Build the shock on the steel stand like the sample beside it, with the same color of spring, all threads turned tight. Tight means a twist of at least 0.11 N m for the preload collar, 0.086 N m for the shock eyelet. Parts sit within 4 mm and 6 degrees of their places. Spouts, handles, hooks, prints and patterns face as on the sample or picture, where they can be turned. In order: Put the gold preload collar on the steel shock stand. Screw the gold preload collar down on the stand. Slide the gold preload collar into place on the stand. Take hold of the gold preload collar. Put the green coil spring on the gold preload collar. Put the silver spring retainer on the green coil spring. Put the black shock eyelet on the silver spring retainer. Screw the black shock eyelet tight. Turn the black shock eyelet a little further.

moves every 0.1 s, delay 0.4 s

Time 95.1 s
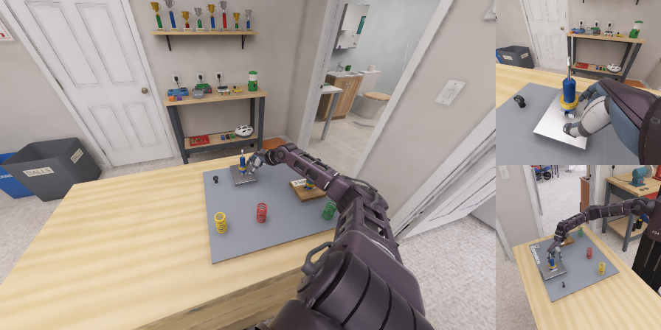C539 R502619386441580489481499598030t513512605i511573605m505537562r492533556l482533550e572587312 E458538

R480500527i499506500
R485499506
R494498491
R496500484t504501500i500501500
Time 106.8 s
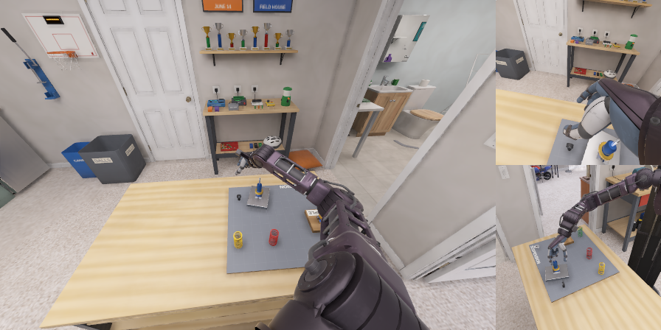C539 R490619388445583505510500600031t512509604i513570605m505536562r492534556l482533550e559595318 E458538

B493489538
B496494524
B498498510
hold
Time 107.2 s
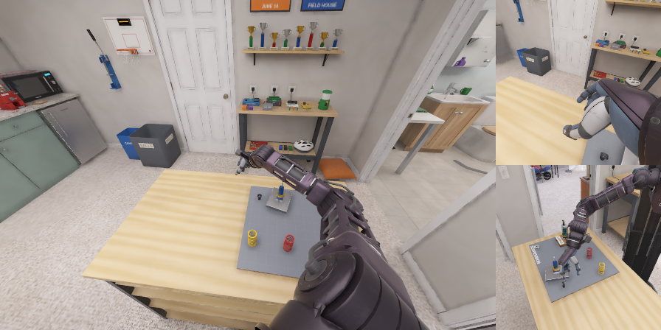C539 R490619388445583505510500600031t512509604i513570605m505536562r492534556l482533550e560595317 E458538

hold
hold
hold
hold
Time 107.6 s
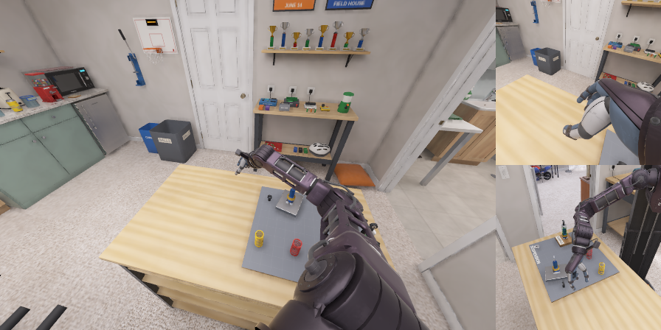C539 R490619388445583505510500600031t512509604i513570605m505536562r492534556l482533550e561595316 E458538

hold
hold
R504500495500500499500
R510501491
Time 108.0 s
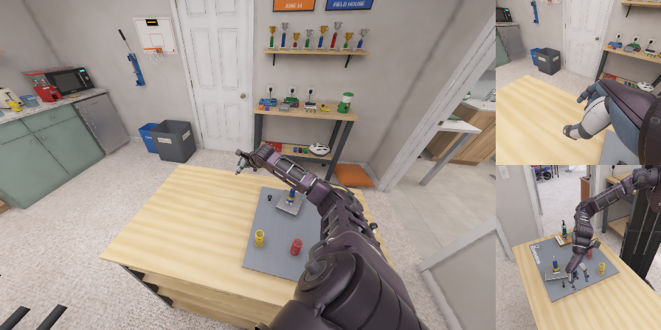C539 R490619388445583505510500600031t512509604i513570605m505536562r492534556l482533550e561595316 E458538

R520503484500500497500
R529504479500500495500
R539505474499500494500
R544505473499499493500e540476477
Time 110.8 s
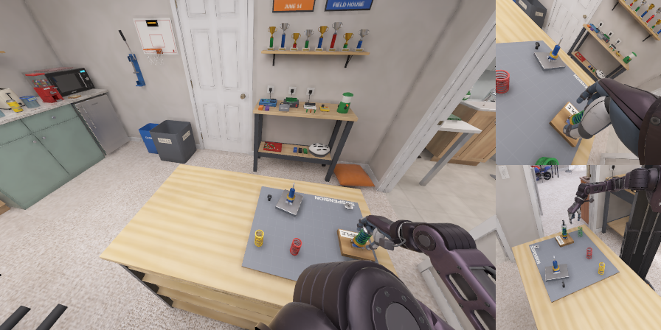C538 R593628309494600501506500600030t512510604i513569605m505536562r492534556l482533550e587591220 E458538

R501520484
R500514490500500499500
R500506495
R499502498
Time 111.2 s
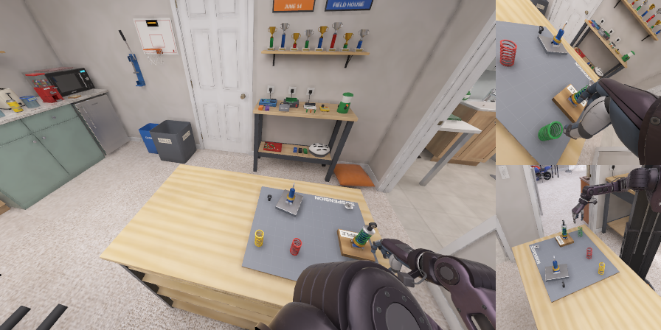C538 R598638298499600501506499600030t512510604i513569605m505536562r492534556l482533550e578594211 E458538

hold
hold
hold
hold
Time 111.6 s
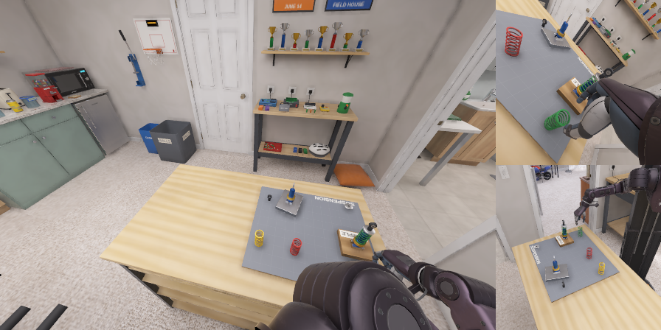C538 R598642295500600501506499600030t512510604i513569605m505536562r492534556l482533550e576595209 E458538

R498499501
R497499501
R497499501
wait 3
Rt500498501i500503501m500500503
Rt500492501i502507501m499501515
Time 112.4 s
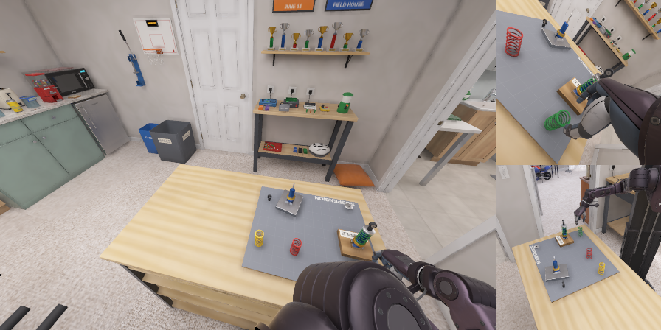C538 R598641295500600501506499600030t512510604i513569605m505536562r492534556l482533550e576595209 E458538

Rt500486501i504515500m499517534
Rt501485499i505516498m500542537
Rt500487498i505510499m501550526
Ri503506499m501531510
Rm501517500
hold
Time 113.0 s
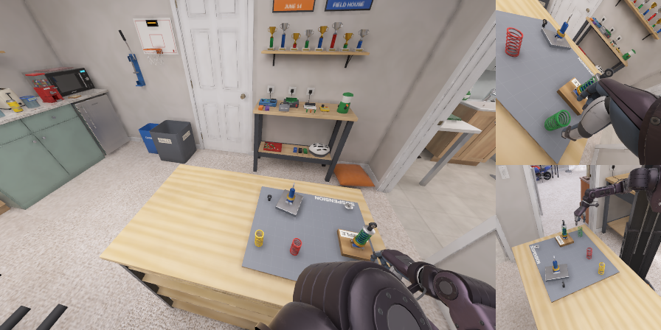C538 R598641295500600501506499600050t512499606i516581606m504544589r492534556l482533550e576595209 E458538

R498500500t500507501i500496501m500498499
R498503501t500516501i500488500m500489499e498506502
R499508501t500515501m500488500e495512504
R499514501t500512500i501493499m500488500e494513505
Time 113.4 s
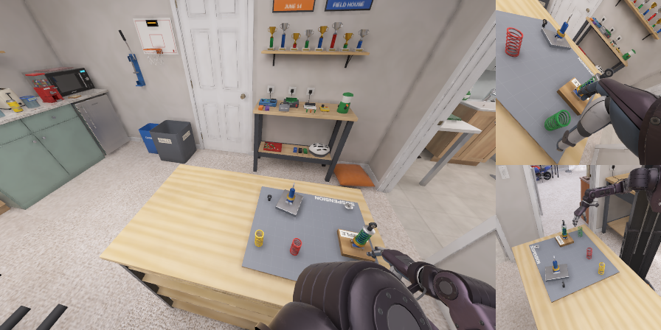C538 R598641295500600501506499600080t512490603i519588605m505587606r492534556l482533550e576595209 E458538

R499519501499500499500i501492499m500495500e495512505
R499520500t500504500i500495500m500495500
R499517500i500495500m500496500e500503502
R498511500t500505500i500499500m500497500r500500499
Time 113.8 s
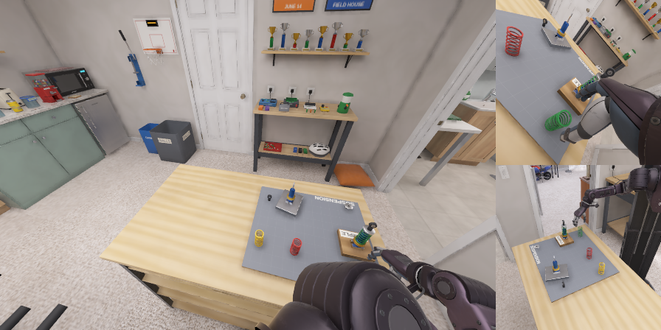C538 R598643295500600501505499600059t512504605i519576605m505577605r492534556l482533550e574598210 E458538

R499507500500500500500t500501500i500499500m500498500r500499500
Rr500499500
Rr500500501
Rr500501500
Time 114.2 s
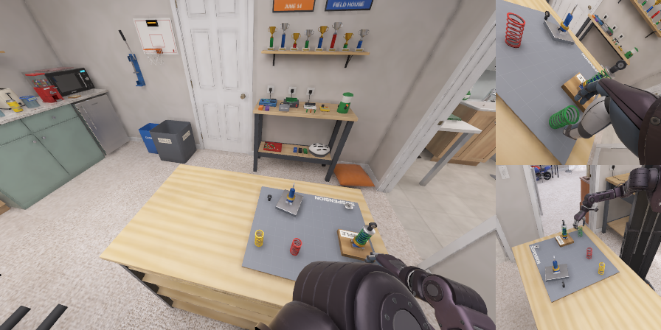C538 R598651295500600500505500600048t512509605i520569605m505570605r492534555l482533550e574600211 E458538

Rt500510500i500489500m500489500
Rt500512500i500488500m500488500
Rt500511500i500489500m500489500
Rt500504499i500499499m500498499r500500499
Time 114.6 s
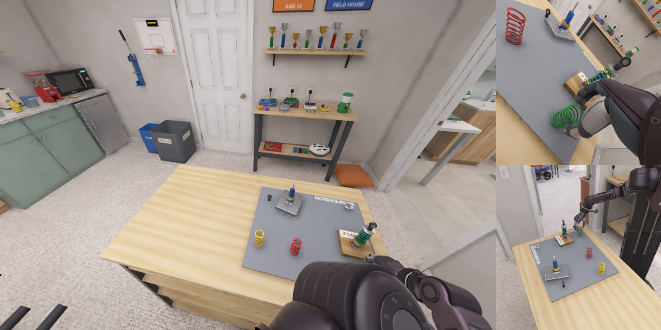C538 R598652295500600500506500600046t512510605i520569605m505569605r492534556l482533550e574601211 E458538

Rt501505499i499500500r500500497l500500498
Rt501508498i499498499m500497498
Rt500507499i500496500l500500498
Rt500505499i500495499m500495499r500500498l500500498
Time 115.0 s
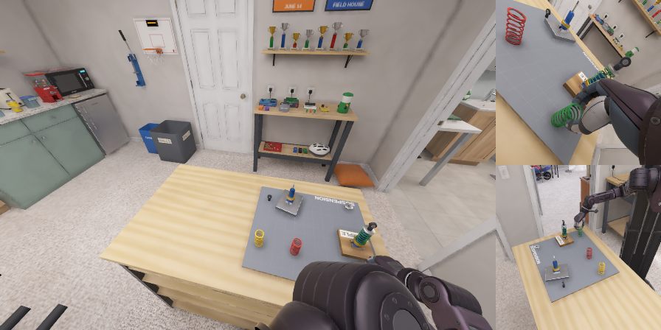C538 R598652295500600500505500600028t512519605i520559605m505559606r492534555l482533550e574601211 E458538

Rr500500498
Rt500506499i500497500r500500498l500501498
Rm500497500r500501498
R498499500
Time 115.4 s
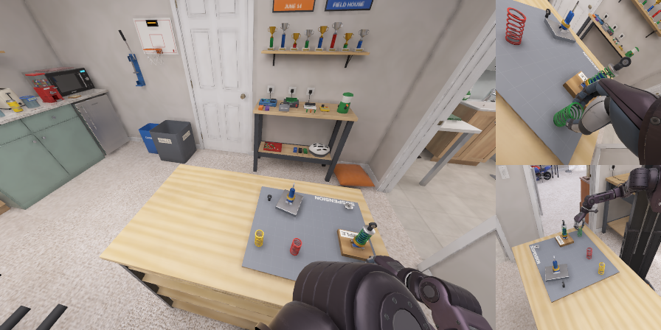C538 R598652295500600500505500600026t513520604i520558605m505559605r492534552l482533547e574601211 E458538

R498496500
R498491500t501505499i499498499
R498483501e502497500
R498475503r500500501e501501502
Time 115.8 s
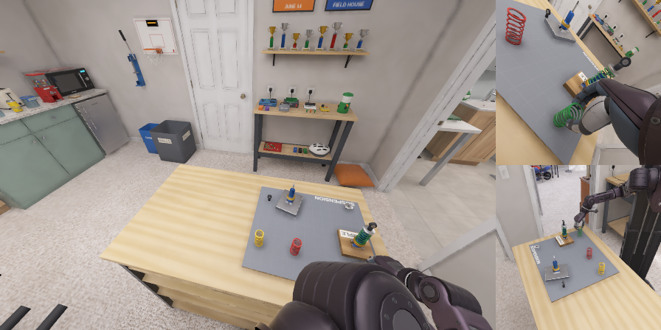C538 R598652295500600500505500600026t512520604i520558606m505559605r492535550l482534545e573601211 E458538

R496468509500499500500e502507508
R495463517e509505515
R492461528500498500500e520498523
R491461536500498500500t500506499e529492530
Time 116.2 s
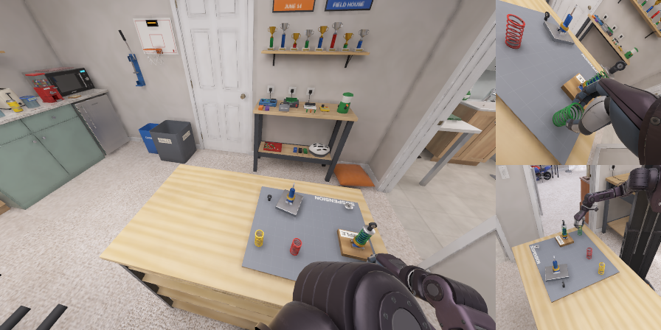C538 R598646296500600500506500600026t513520604i520558605m505559606r492535550l482534545e574600211 E458538

R489463542500497500500m500496499
R487464545500497500500r500500499
R484469547500496500500
R481476548500496500500e526484548
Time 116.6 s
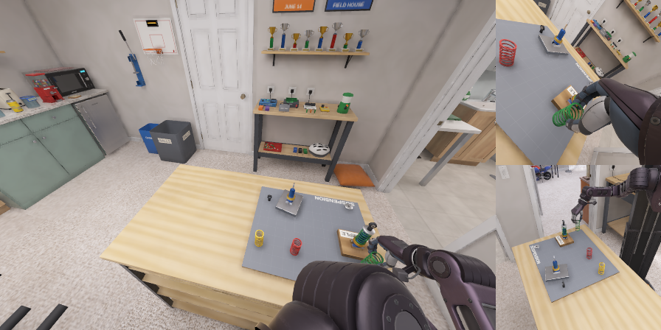C538 R596631306500600500503500600026t513520604i520558605m505559606r492535551l482534545e581600219 E458538

R477485550501496500500e520487550
R473492551501496500500
R469497550501496500500i500498500
R466499548500496500500
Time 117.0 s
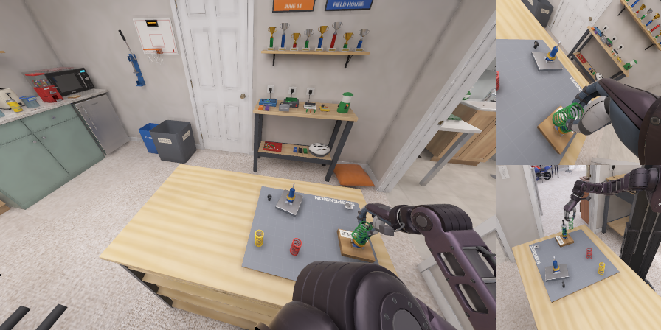C539 R590619324500600499498501600026t513520604i520558605m506559606r492535550l482534545e593594237 E458538

R462499544500495499500
R459499541501495499500
R459497540501495500500
R462496540501496500500
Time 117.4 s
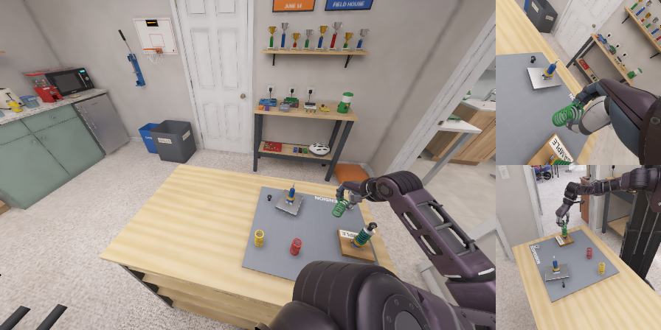C539 R579617344500600499493500600026t513520604i520558605m506559606r492535550l482534545e597592258 E458538

R466494541500496500500
R471493541500496500500
R476492538501496500500
R480493533501497500500
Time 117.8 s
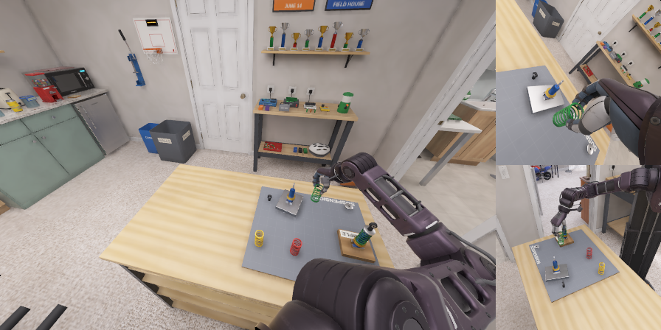C539 R564617360500600500486500599026t513520604i520558605m506559606r492535550l482534545e595588278 E458538

R485494524501498501500
R490496515
R495498507501499500500t500505499
hold
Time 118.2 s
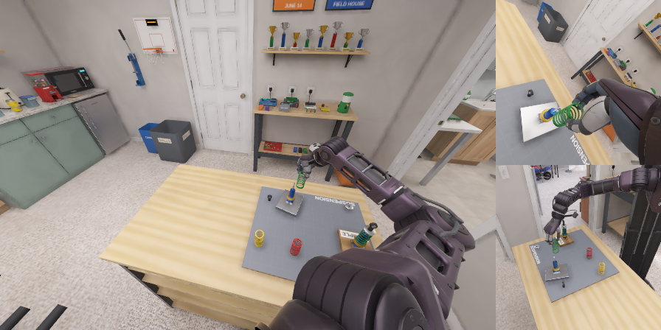C539 R554614376501600500481501598026t513520604i520558605m506559606r492535550l482534545e590581294 E458538

R499499499
Rr500500501
hold
hold
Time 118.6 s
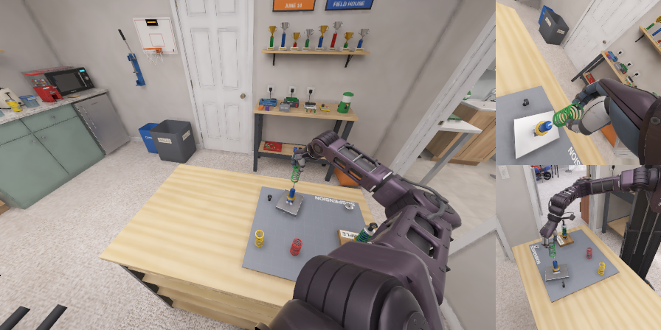C539 R552613380500600500480500598026t512520604i520558605m506559606r492535550l482534545e589578299 E458538

hold
R499500498
hold
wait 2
R499504499498500500500
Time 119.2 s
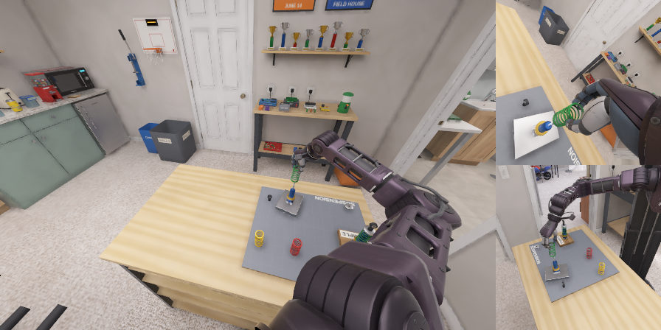C539 R552613380500600500480500598026t512520604i520558605m506559606r492535551l482534545e589578298 E458538

R500509499497500500500
R500517499497500500500
R500523498497500501500
R499526498
R499525499
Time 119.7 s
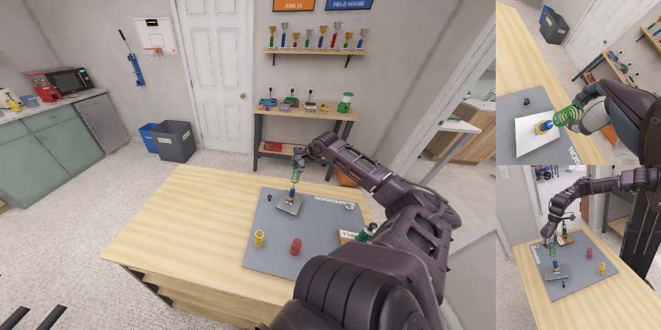C539 R552615380500600498480502598026t512520604i520558605m506559606r492535551l482534545e589578299 E458538

R499522499
R499519499
R499519499
R499519499e499498502
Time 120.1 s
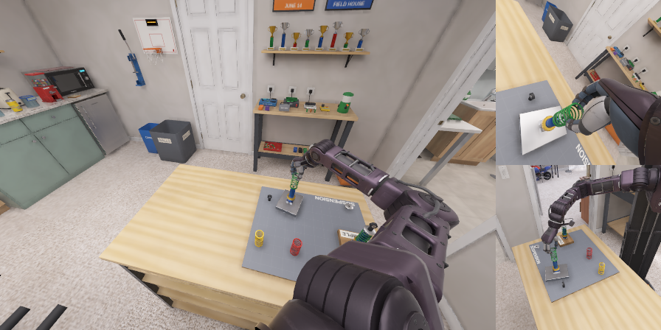C539 R552625379499600495479504598026t512520604i520558605m506559606r492535551l482534545e588579299 E458538

R499518499
R500515499
R499510499
R499505499
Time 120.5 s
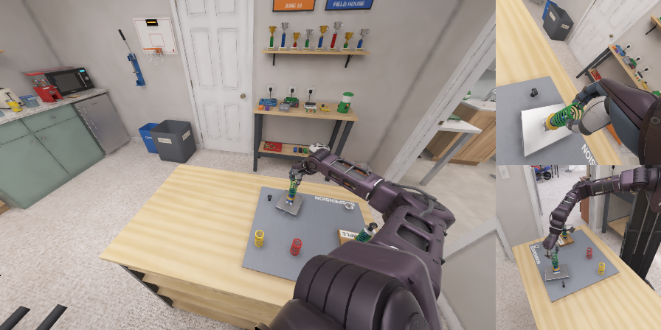C539 R552633379499600496479504598026t512520604i520558605m506559606r492535551l482534545e588580299 E458538

hold
hold
hold
Rt500502500i500499500m500498499
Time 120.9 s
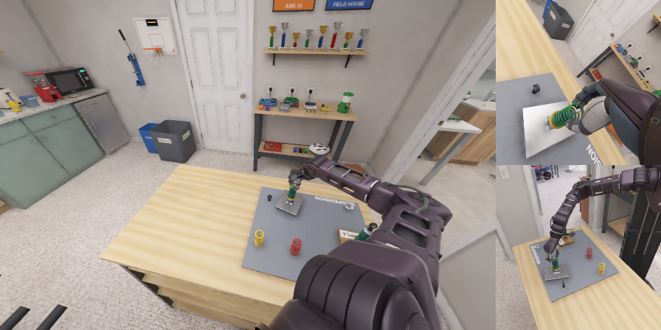C539 R552638379499600496479504598026t512520604i520558605m506559606r492535551l482534545e588580299 E458538

Rt501500500i500499500m500499500
Rt500498500i500502500m500502500
Rt500496500i500505500m500505500
Rt500492500i500510500m500510500r500500501l500500501
Rt500494500i500507500m500507500r500499502l500499502
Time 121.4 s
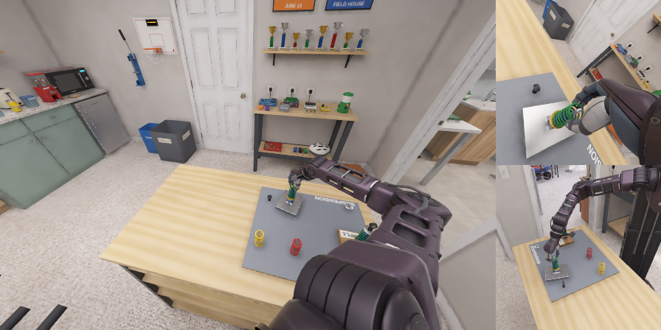C539 R552638379499600496479504598027t512519605i520558606m506559606r492535551l482534545e588580299 E458538

Rr500499503l500499503
Rl500499503
R499498499r500500502
R499494499r500500502
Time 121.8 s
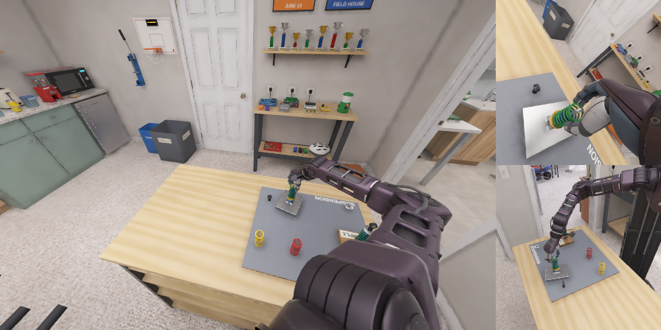C539 R552638379499600496479504598042t512512605i520566606m506567606r492534552l482534546e588580299 E458538

R501485499500501500500l501500501
R504474499500502500500
R508465498500505499500
R513458497500508499500
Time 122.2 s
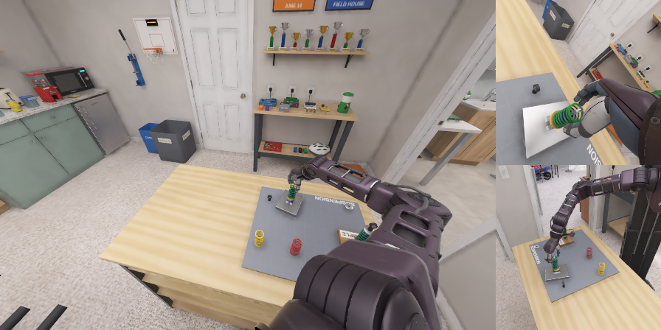C539 R552637379499600496480504598043t512511605i520567606m506568606r492534555l482533549e588580299 E458538

R521460496500512500500i500501500
R531467495501516500500
R541478494501521499500t500499500
R548488493501526499500e506504487
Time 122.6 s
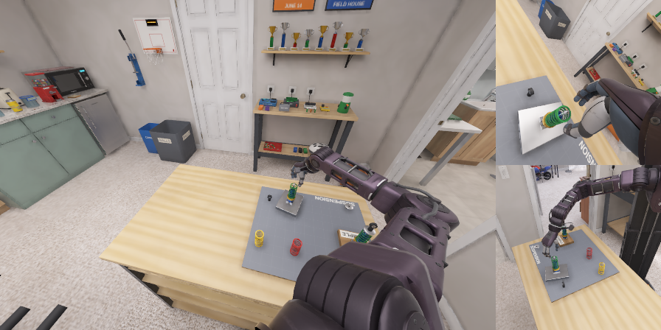C539 R556624379500600496486504599043t512511605i520567606m506568606r492534555l483533550e589580297 E458538

R552496492500528499500m500501500
R555499491500530499500
R556500492501530499500
R556500492501530498500
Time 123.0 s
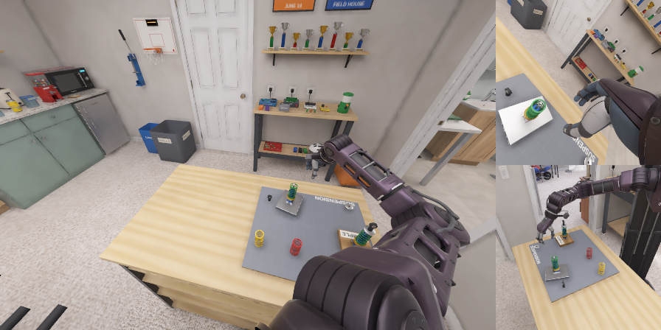C539 R571615377498600497513503599044t512511605i520568606m506568606r492534555l483533550e591582292 E458538

R555500492501529498500
R554501492500529498500e501496501
R549505493500527499500e501493503
R542512494500523498500
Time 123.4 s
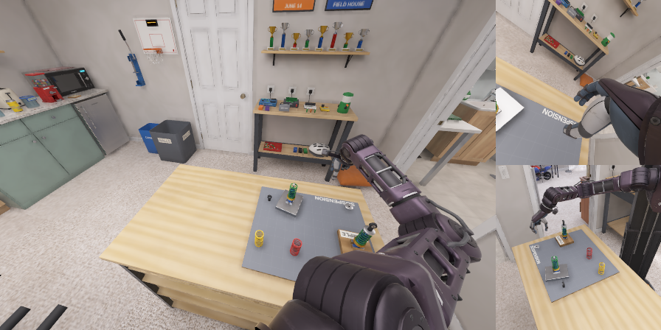C539 R594615373498600499552502585045t512510605i520568606m506568606r492534555l483533550e593585288 E458538

R532522496501518498500
R521533497501512499500
R513540498500507499500
R508545498500505499500
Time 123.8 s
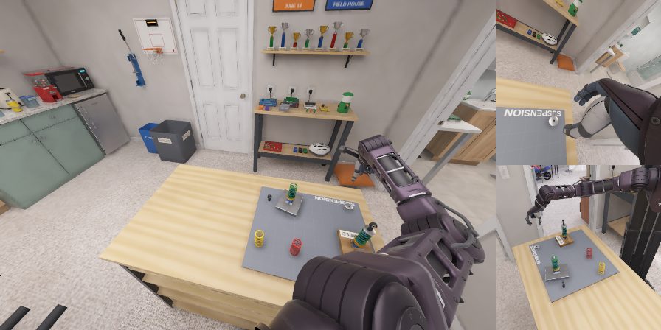C539 R614617370499600499579502561045t512510605i520568606m506569606r492534555l483533550e593583288 E458538

R506546499500504499500
R505546499500504500500
R505544499500503500500
R504538499501502500500
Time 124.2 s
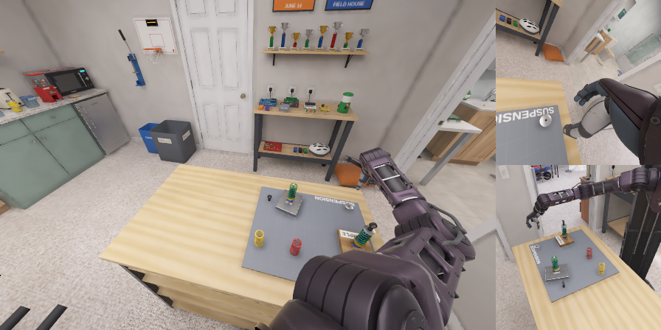C539 R621632370500600500586500551045t512510605i520568606m506569606r492534555l483533550e591587290 E458538

R502530499501502499500
R501520498
R500511499500501500500
hold
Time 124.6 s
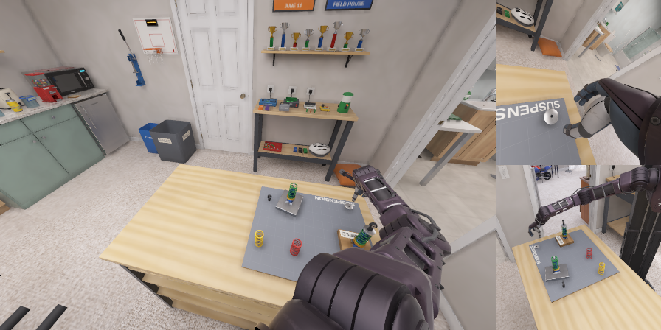C539 R624650369500600500588501547045t512510605i520568606m506569606r492534555l483533550e586592293 E458538

R499500499
hold
hold
hold
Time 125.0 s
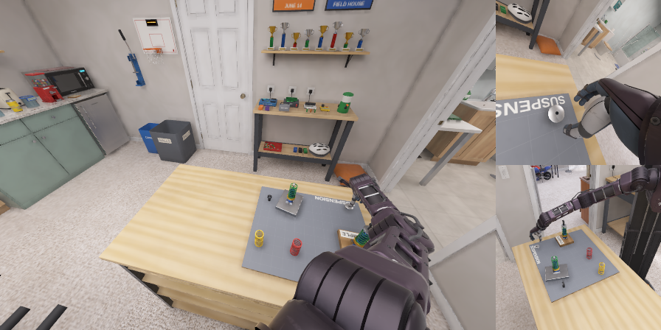C539 R624656369500600500589500545045t512510605i520568606m506569606r492534555l483533550e584594295 E458538

hold
R496500503
R495501506
R494504508
R494508508
R495514506
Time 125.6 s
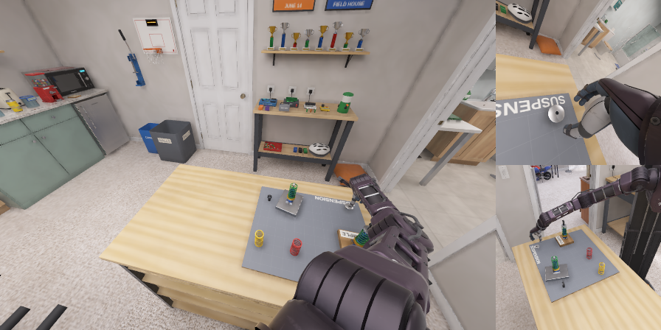C539 R624656370500600500589500545045t512510605i520568606m506569606r492534555l483533550e584595295 E458538

R497518503
R498518500
R498514499
R498509498
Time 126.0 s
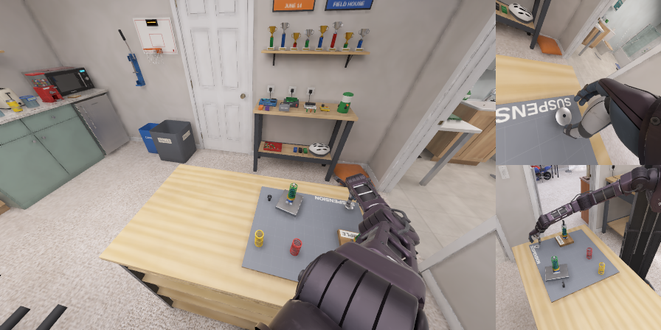C539 R623659373500600500589500545045t512510605i520568606m506569606r492534555l483533550e579596300 E458538

R498505498
R498502498
hold
hold
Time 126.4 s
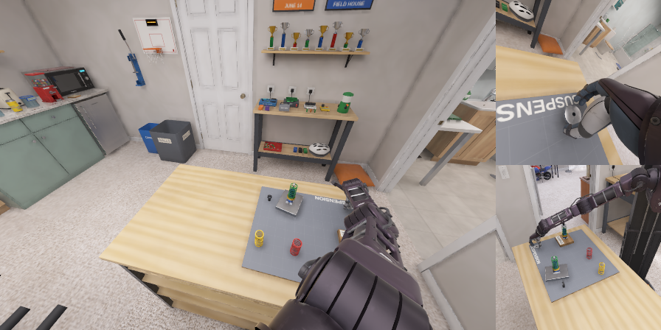C539 R622666373500600500589500545045t512510605i520568606m506569606r492534555l483533550e574597305 E458538

Rt500506500i500494500m500493500
Rt500502500i500498500m500497500
Rt500507499i500497499m500496499r500500499l500500499
Rt500504500i500494500m500494500r499500500l499500500
Rt500504500i500495500l500500501
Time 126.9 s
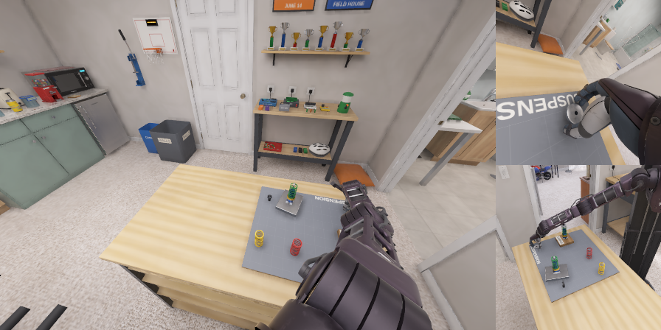C539 R622667373500600500589500545045t512511605i520568606m506568606r492534555l483533550e573597305 E458538

Rt500504500i500496500m500495500r500500501l500500501
Rt500502500i500499500m500498499
Rt500506499i500498500m500497499r500500499l500500499
Rt501508498i499497499m499496498r500500497l501500498
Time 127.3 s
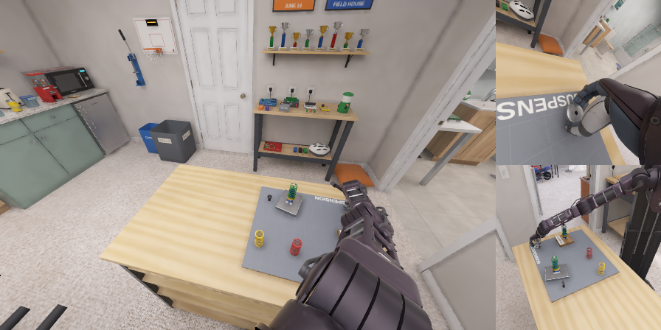C539 R622667373500600500589500545032t513516604i520561605m506562606r492534555l482533550e573597305 E458538

Rt501509498i499496499m499495498
Rr500500497l501500498
Rt500508499m500495499l500500498
Rr500500498l500500498
hold
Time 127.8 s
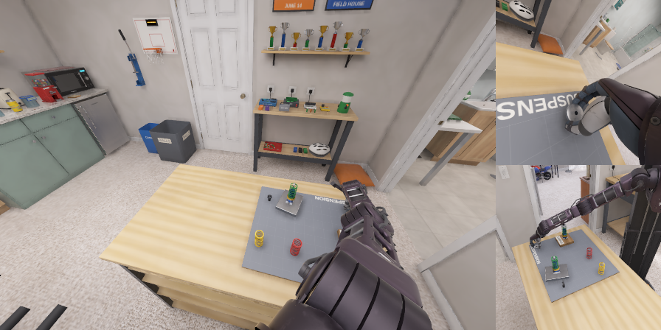C539 R622667373500600500589500545030t513517604i520559605m505560605r492534554l482533549e573597305 E458538

Rt499507499m500496499r500500498l500501498
Rt499506499i500498500r500501498
R498498498r500501499
R498497497r500501500
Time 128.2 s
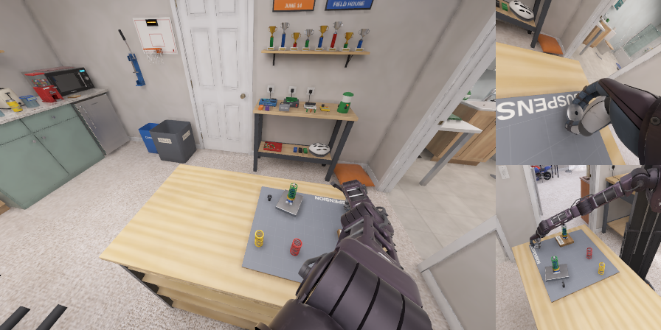C539 R622667373500600500589500545030t513517604i520559605m505560605r492533551l482533547e573597305 E458538

hold
hold
hold
R498495499
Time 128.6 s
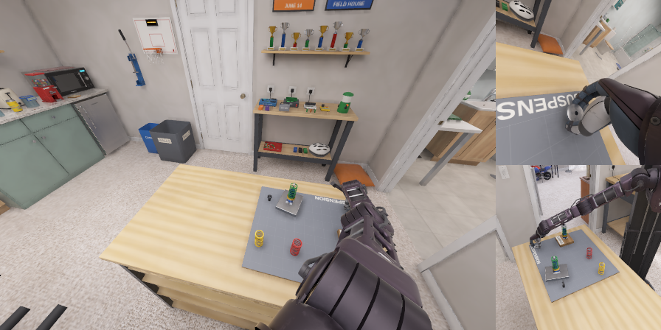C539 R622666373500600500589500545030t512517604i520559605m505560605r492534550l482534545e574598305 E458538

R498489499
R498480499
R497472498500499500500e520488486
R491464499500497499500
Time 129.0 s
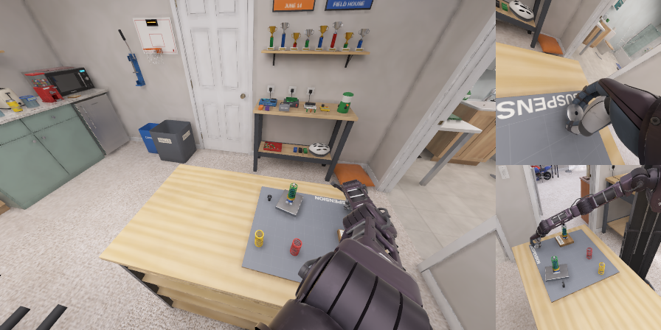C539 R622666373500600500589500545030t512517604i520559605m505560605r492534550l482534545e575598304 E458538

R485458499500494500500
R477453500500491500500t500507499i500497499
R470451501500488500500t500508499r500501499
R465453502500486500500m500495499l500501499
